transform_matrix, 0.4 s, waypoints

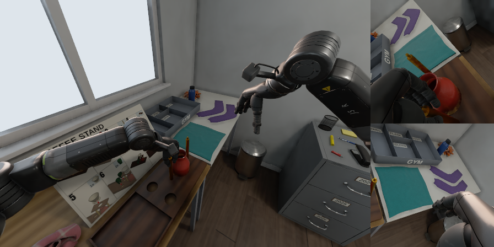R 473 -268 1114, 0 0 -100, 100 0 0, 96, tips 15 -12 123, 21 106 124, 4 106 125, -13 107 122, -28 104 102. L 503 -19 917, -5 -3 -100, -76 65 2, 10, tips 14 -33 125, 21 -58 125, 4 -58 125, -12 -73 122, -28 -75 109. Base. Camera 128 -15 1349, 82 -13 -56, -14 -99 1
right matrix: 0.000 1.000 -0.004 0.473 1.000 0.000 0.003 -0.268 0.003 -0.004 -1.000 1.114; gripper: 0.096; thumb: 0.015 -0.012 0.123; index: 0.021 0.106 0.124; middle: 0.004 0.106 0.125; ring: -0.013 0.107 0.122; little: -0.028 0.104 0.102
left matrix: -0.648 -0.760 -0.052 0.503 -0.760 0.649 -0.029 -0.019 0.056 0.020 -0.998 0.917; gripper: 0.010; thumb: 0.014 -0.033 0.125; index: 0.021 -0.058 0.125; middle: 0.004 -0.058 0.125; ring: -0.012 -0.073 0.122; little: -0.028 -0.075 0.109
base: 0.000 0.000 0.000

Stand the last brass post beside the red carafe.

right matrix: 0.000 1.000 -0.004 0.473 1.000 0.000 0.001 -0.268 0.001 -0.004 -1.000 1.114
left matrix: -0.647 -0.760 -0.052 0.502 -0.760 0.649 -0.030 -0.020 0.056 0.020 -0.998 0.914; gripper: 0.000; thumb: 0.012 -0.038 0.123; index: 0.021 -0.059 0.125; middle: 0.005 -0.052 0.123; little: -0.028 -0.076 0.110
